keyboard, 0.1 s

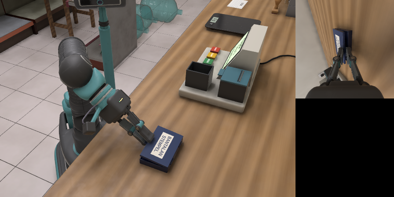R -9 527 510, 71 63 -32, -57 78 26, 8. Camera 1464, 0 62 78, 100 1 0

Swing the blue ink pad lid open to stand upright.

> r2 i1 z10
